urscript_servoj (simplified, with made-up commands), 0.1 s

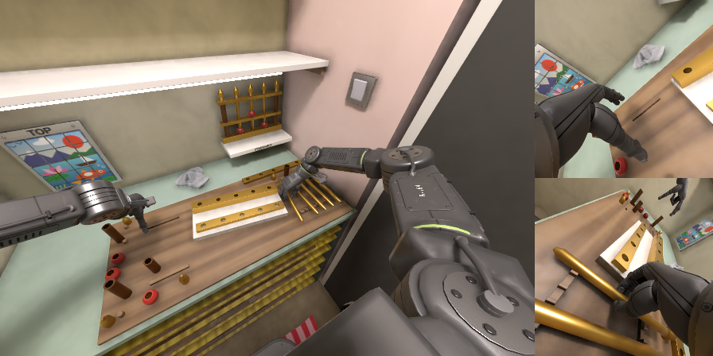R joints 82 58 -110 66 140 -57 -97, 532 -354 34, 5 -1 -100, 15 99 0, 11, tips 13 28 104, 20 52 105, 6 52 105, -8 34 52, -17 33 48. L joints 107 36 -122 102 59 -54 82, 584 139 145, 0 0 -100, -100 0 0, 81, tips 13 11 103, 20 -89 104, 5 -90 105, -8 -34 56, -18 -33 50. Torso joints 735. Base. Camera 129 -40 592, 66 -34 -67, -46 -89 0
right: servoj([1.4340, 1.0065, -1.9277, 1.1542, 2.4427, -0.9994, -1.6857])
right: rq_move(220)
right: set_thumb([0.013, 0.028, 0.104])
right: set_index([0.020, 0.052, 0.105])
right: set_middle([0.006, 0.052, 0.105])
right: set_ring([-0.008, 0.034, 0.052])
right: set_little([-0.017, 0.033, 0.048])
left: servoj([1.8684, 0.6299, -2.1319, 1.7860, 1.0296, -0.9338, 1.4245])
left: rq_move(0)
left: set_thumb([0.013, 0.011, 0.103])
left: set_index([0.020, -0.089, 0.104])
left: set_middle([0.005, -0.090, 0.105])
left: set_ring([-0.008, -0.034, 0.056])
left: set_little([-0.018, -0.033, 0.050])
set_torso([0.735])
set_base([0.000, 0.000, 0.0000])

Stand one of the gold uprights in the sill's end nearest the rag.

right: servoj([1.4480, 1.0125, -1.9253, 1.1614, 2.4347, -1.0097, -1.6734])
right: rq_move(255)
right: set_thumb([0.014, 0.040, 0.100])
right: set_index([0.019, 0.044, 0.102])
right: set_middle([0.005, 0.047, 0.103])
right: set_ring([-0.008, 0.034, 0.050])
right: set_little([-0.017, 0.033, 0.046])
left: set_thumb([0.013, 0.010, 0.103])
left: set_little([-0.018, -0.033, 0.051])
set_base([0.000, 0.000, -0.0002])
